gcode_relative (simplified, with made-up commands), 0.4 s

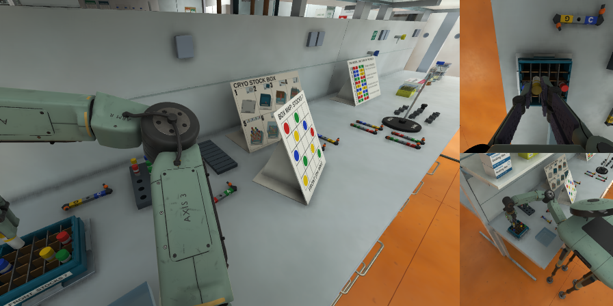R 590 313 131, 0 0 -100, 26 -97 0, 16. Base. Camera 238 -31 453, 76 -30 -57, -36 -93 0

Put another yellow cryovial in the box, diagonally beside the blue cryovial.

G91 G1 X-0.6 Y2.7 Z-11.0 A0.0 B0.0 C0.0 S10.6
